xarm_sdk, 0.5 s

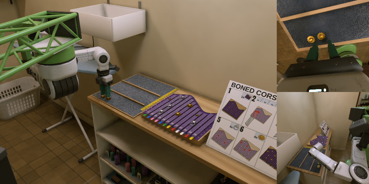R 735 54 51, 0 0 -100, -36 -93 0, 34. Base. Camera -361 -617 752, 81 34 -48, 38 -93 -3
arm.set_servo_cartesian([734.8, 53.5, 51.3, -179.9, -0.1, -21.3])
arm.set_gripper_position(306)
base.move(0.0, 0.0, 0.0)

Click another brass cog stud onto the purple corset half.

arm.set_servo_cartesian([753.1, 50.0, 27.8, -179.9, -0.1, -21.3])
arm.set_gripper_position(234)
